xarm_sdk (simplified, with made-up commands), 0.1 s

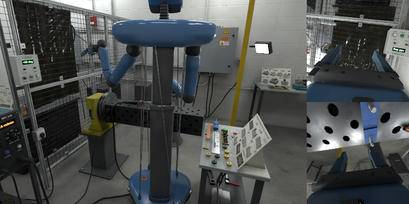R 444 -115 254, 36 -18 -92, 30 95 -7, 67. L 346 677 669, 46 78 -42, -86 50 0, 94. Base. Camera -1322 13 791, 95 4 -31, 4 -100 1
right.set_servo_cartesian([444.3, -114.9, 254.0, -175.8, 23.2, 164.5])
right.set_gripper_position(605)
left.set_servo_cartesian([345.6, 677.1, 669.1, -179.6, 65.0, -119.9])
left.set_gripper_position(850)
base.move(0.0, 0.0, 0.0)

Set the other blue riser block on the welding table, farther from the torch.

right.set_servo_cartesian([458.6, -172.5, 269.0, -172.8, 19.3, 164.5])
left.set_servo_cartesian([345.7, 676.3, 669.6, -179.6, 65.0, -120.0])
base.move(-0.1, 0.0, 0.0)
